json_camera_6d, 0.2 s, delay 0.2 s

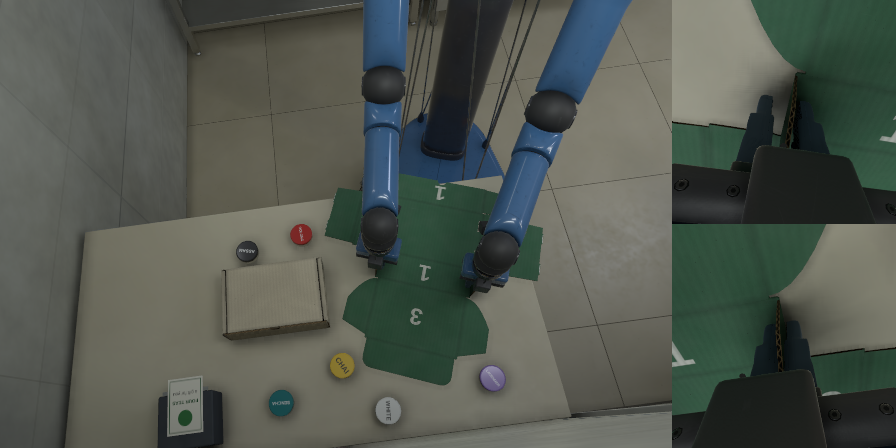R 103 92 1187, 7 39 92, -97 -20 16, 7. L 331 138 1151, 7 39 92, -97 -20 16, 21. Base. Camera 1159, -7 -39 -92
{"right": {"position": [0.103, 0.092, 1.187], "rotation": [-0.245, 0.897, -0.367, -0.967, -0.200, 0.159], "gripper": 0.007}, "left": {"position": [0.331, 0.138, 1.151], "rotation": [-0.243, 0.900, -0.362, -0.968, -0.199, 0.155], "gripper": 0.021}, "base": [0.000, 0.000, 0.000]}

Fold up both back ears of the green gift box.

{"right": {"position": [0.103, 0.091, 1.187], "rotation": [-0.245, 0.899, -0.364, -0.967, -0.201, 0.153], "gripper": 0.000}, "left": {"position": [0.331, 0.138, 1.151], "rotation": [-0.243, 0.900, -0.362, -0.968, -0.199, 0.155], "gripper": 0.000}, "base": [0.000, 0.000, 0.000]}
